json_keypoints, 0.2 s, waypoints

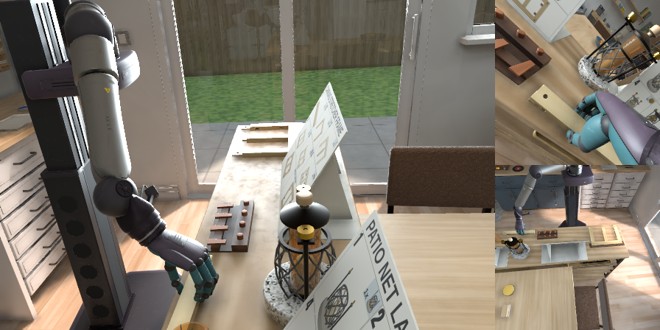R 371 -576 16, -1 -10 -99, 100 -9 0, 30, tips 16 25 124, 21 70 126, 4 70 125, -12 69 122, -27 67 109. Base. Camera 518 -1178 552, -3 91 -42, 100 0 -7
{"arm": {"points": [372.3, -563.9, 135.5, 346.0, -574.3, 16.2, 396.1, -578.7, 16.2], "thumb": [16.2, 24.7, 124.0], "index": [20.9, 70.1, 125.5], "middle": [3.9, 69.9, 125.3], "ring": [-12.2, 69.3, 121.7], "little": [-27.4, 66.7, 109.5]}, "base": [0.0, 0.0, 0.000]}

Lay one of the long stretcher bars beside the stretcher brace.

{"arm": {"points": [372.1, -564.1, 141.4, 353.0, -575.1, 22.1, 388.6, -578.2, 22.1], "thumb": [17.6, 51.1, 115.8], "index": [20.5, 53.7, 121.3], "middle": [4.1, 61.9, 123.0], "ring": [-11.7, 65.3, 120.8], "little": [-27.3, 66.4, 109.5]}, "base": [0.0, -0.2, 0.000]}
